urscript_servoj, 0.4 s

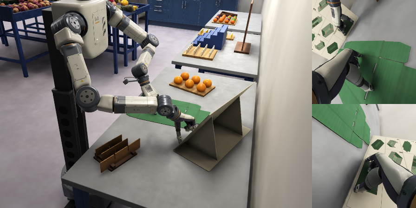R joints 32 33 -36 74 57 -46 -57, 650 -254 881, 36 -20 -91, 47 88 0, 67, tips 16 -8 124, 15 106 124, 6 44 75, -10 40 66, -22 39 60. L joints 50 25 -96 108 14 -61 52, 411 -25 862, 9 11 -99, -70 71 1, 74, tips 14 13 122, 15 -108 123, 6 -44 74, -10 -40 66, -22 -39 60. Torso joints 828. Base. Camera 700 -1262 1624, -17 85 -50, 97 22 4
servoj([0.5613, 0.5834, -0.6245, 1.2929, 1.0027, -0.8101, -0.9970]) # right
rq_move(76) # right
set_thumb([0.016, -0.008, 0.124]) # right
set_index([0.015, 0.106, 0.124]) # right
set_middle([0.006, 0.044, 0.075]) # right
set_ring([-0.010, 0.040, 0.066]) # right
set_little([-0.022, 0.039, 0.060]) # right
servoj([0.8642, 0.4412, -1.6817, 1.8853, 0.2372, -1.0710, 0.9072]) # left
rq_move(58) # left
set_thumb([0.014, 0.013, 0.122]) # left
set_index([0.015, -0.108, 0.123]) # left
set_middle([0.006, -0.044, 0.074]) # left
set_ring([-0.010, -0.040, 0.066]) # left
set_little([-0.022, -0.039, 0.060]) # left
set_torso([0.828])
set_base([0.000, 0.000, 0.0000])

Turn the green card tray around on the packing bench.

servoj([0.5996, 0.5707, -0.6291, 1.2176, 1.0913, -0.8168, -1.1257]) # right
rq_move(66) # right
set_thumb([0.015, -0.011, 0.123]) # right
set_middle([0.006, 0.044, 0.074]) # right
set_ring([-0.010, 0.041, 0.067]) # right
set_little([-0.021, 0.039, 0.060]) # right
servoj([0.8391, 0.4515, -1.6902, 1.8586, 0.1955, -1.0315, 0.9220]) # left
rq_move(99) # left
set_thumb([0.019, 0.008, 0.123]) # left
set_index([0.017, -0.107, 0.123]) # left
set_ring([-0.011, -0.039, 0.067]) # left
set_little([-0.021, -0.038, 0.060]) # left
set_torso([0.827])
set_base([0.000, 0.000, -0.0004])
